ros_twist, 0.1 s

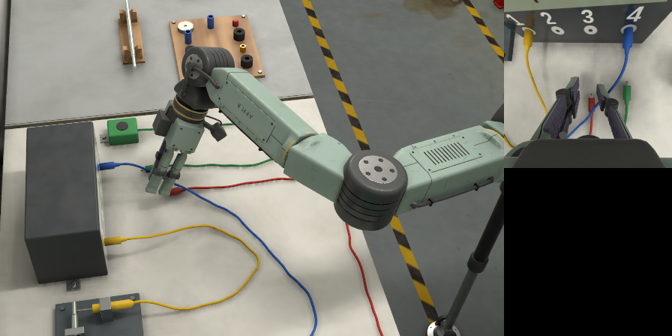R 871 -97 832, 41 21 -89, 14 -98 -17, 30. Base. Camera 861 846 1876, -12 -67 -73, -99 14 3

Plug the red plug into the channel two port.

twist: {linear: {x: -0.045, y: -0.016, z: -0.057}, angular: {x: 0.00, y: 0.00, z: 0.00}}
gripper: {position: 0.030}
cmd_vel: {linear: {x: 0.000, y: 0.000}, angular: {z: 0.00}}
